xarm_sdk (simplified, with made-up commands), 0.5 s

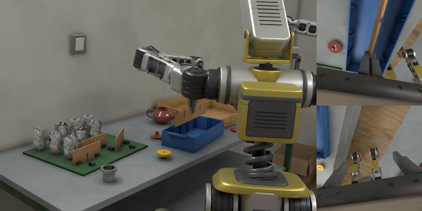R 384 -125 339, 0 0 -100, 0 -100 0, 110. L 482 222 148, 0 0 -100, -46 -89 0, 3. Base. Camera -1279 243 619, 96 7 -25, 8 -100 4
right.set_servo_cartesian([383.7, -125.0, 339.0, 179.9, 0.0, 0.0])
right.set_gripper_position(850)
left.set_servo_cartesian([482.3, 221.9, 148.1, 179.9, 0.3, -27.5])
left.set_gripper_position(24)
base.move(0.0, 0.0, 0.0)

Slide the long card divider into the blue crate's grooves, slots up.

right.set_servo_cartesian([383.7, -124.9, 338.9, 180.0, 0.0, 0.0])
left.set_servo_cartesian([498.9, 204.6, 129.5, 179.8, -0.2, -27.0])
left.set_gripper_position(0)
